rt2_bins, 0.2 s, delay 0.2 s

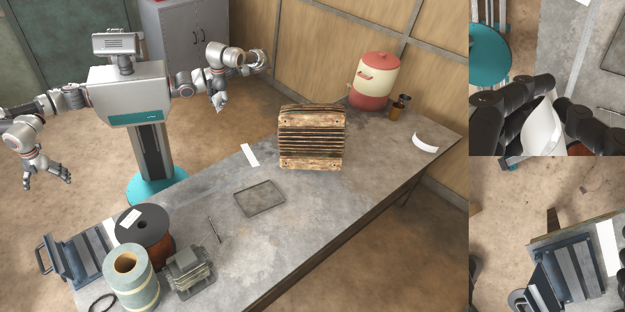R 500 -332 263, 1 0 -100, -16 99 0, 126, tips 0 -75 145, 23 74 147, 0 74 147, -23 74 147. L 299 387 398, 0 0 -100, 89 46 0, 0, tips 0 14 144, 23 -2 146, 0 -4 147, -23 -2 147. Base. Camera 1439 225 1198, -70 14 -70, 20 98 0

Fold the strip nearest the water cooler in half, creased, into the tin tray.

0 128 128 128 128 128 128 0 128 128 128 128 128 128 128 128 128 128 128 128 128 128 128 128 128 128 255 128 128 128 128 128 128 128 128 128 128 128 128 138 109 123
